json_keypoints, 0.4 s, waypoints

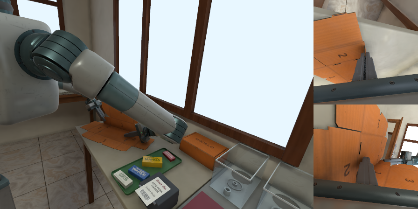R 564 -92 14, 0 90 -43, 0 43 90, 0. L 635 171 41, 11 -59 -80, 99 1 12, 2. Base. Camera -207 -639 556, 87 38 -31, 42 -91 7
{"right": {"points": [564.6, -200.0, 66.1, 564.3, -96.0, 5.4, 564.3, -87.4, 23.4]}, "left": {"points": [622.1, 241.3, 136.7, 646.0, 170.9, 41.9, 624.4, 170.6, 39.2]}, "base": [0.0, 0.0, 0.000]}

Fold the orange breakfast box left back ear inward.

{"right": {"points": [562.3, -197.2, 51.6, 562.4, -96.1, -13.9, 562.5, -86.7, 3.7]}, "left": {"points": [657.0, 239.5, 136.2, 656.0, 168.3, 39.1, 636.3, 166.6, 42.6]}, "base": [0.1, 0.0, 0.000]}
